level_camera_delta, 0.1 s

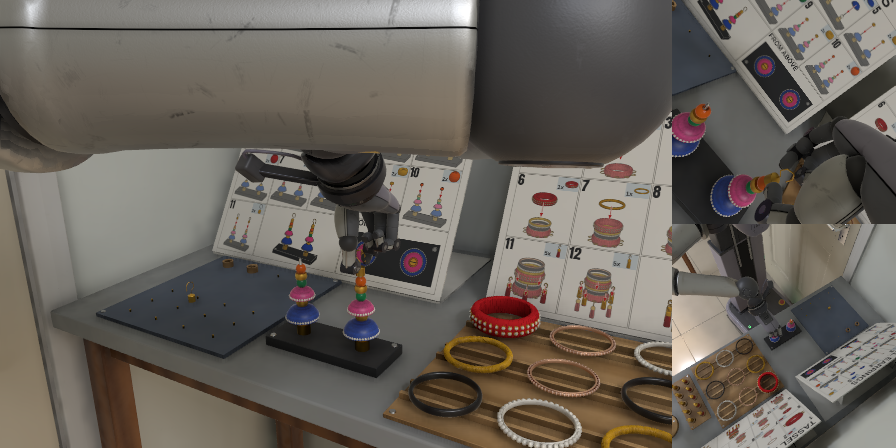R 20 237 606, -3 100 2, 47 0 88, 8, tips 14 25 91, 15 54 92, 5 37 62, -8 34 55. Base. Camera 1143, -1 29 96, 100 3 0

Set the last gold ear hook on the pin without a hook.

R484488512500492501503t500498499i500502500m500500501r500500501 B500500500
